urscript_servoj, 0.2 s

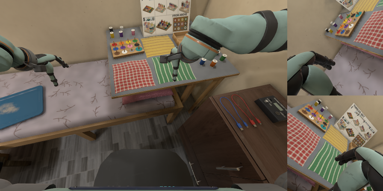R joints 104 64 -80 129 -143 97 -117, 454 -114 238, 0 0 -100, 100 0 0, 81, tips 13 -10 103, 18 89 104, 3 90 105. L joints 27 87 -8 127 93 -87 74, 450 334 213, 0 0 -100, -100 0 0, 81, tips 13 10 103, 18 -89 104, 3 -90 105. Torso joints 234. Base. Head 0 50. Camera 140 -1 544, 53 0 -85, 0 -100 0
servoj([1.8085, 1.1138, -1.3976, 2.2547, -2.5000, 1.6922, -2.0486]) # right
rq_move(0) # right
set_thumb([0.013, -0.010, 0.103]) # right
set_index([0.018, 0.089, 0.104]) # right
set_middle([0.003, 0.090, 0.105]) # right
servoj([0.4741, 1.5202, -0.1448, 2.2246, 1.6197, -1.5234, 1.2873]) # left
rq_move(0) # left
set_thumb([0.013, 0.010, 0.103]) # left
set_index([0.018, -0.089, 0.104]) # left
set_middle([0.003, -0.090, 0.105]) # left
set_torso([0.234])
set_base([0.000, 0.000, 0.0000])
set_head([-0.0004, 0.8723])

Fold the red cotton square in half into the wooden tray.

servoj([1.8109, 1.1135, -1.3973, 2.2590, -2.5013, 1.6957, -2.0457]) # right
servoj([0.4654, 1.5249, -0.1371, 2.2278, 1.6201, -1.5191, 1.2866]) # left
set_base([0.048, -0.017, 0.0777])
